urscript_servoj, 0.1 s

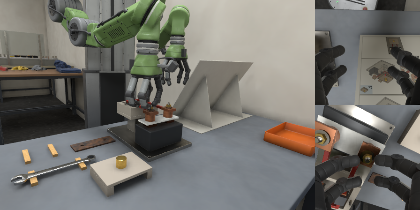R joints -23 -15 61 58 132 131 -153, 458 -40 124, 0 0 -100, 62 -79 0, 19, tips 19 -17 131, 18 17 131, -18 17 131, -18 -17 130. L joints -6 -61 59 114 121 147 48, 259 179 169, 0 0 -100, -20 98 0, 71, tips 18 44 147, 18 -43 146, -18 -44 147, -18 44 146. Torso joints 824. Base. Camera 948 -262 271, -86 45 -25, 46 89 5
servoj([-0.3936, -0.2567, 1.0604, 1.0117, 2.3123, 2.2850, -2.6701]) # right
rq_move(217) # right
set_thumb([0.019, -0.017, 0.131]) # right
set_index([0.018, 0.017, 0.131]) # right
set_middle([-0.018, 0.017, 0.131]) # right
set_ring([-0.018, -0.017, 0.130]) # right
servoj([-0.0998, -1.0642, 1.0284, 1.9945, 2.1077, 2.5668, 0.8380]) # left
rq_move(111) # left
set_thumb([0.018, 0.044, 0.147]) # left
set_index([0.018, -0.043, 0.146]) # left
set_middle([-0.018, -0.044, 0.147]) # left
set_ring([-0.018, 0.044, 0.146]) # left
set_torso([0.824])
set_base([0.000, 0.000, 0.0000])

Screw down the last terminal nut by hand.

servoj([-0.3887, -0.2594, 1.0724, 0.9946, 2.3198, 2.2737, -2.7777]) # right
set_middle([-0.018, 0.017, 0.130]) # right
set_ring([-0.018, -0.016, 0.130]) # right
rq_move(109) # left
set_index([0.018, -0.044, 0.146]) # left
set_middle([-0.018, -0.044, 0.146]) # left
set_base([0.000, 0.000, -0.0001])
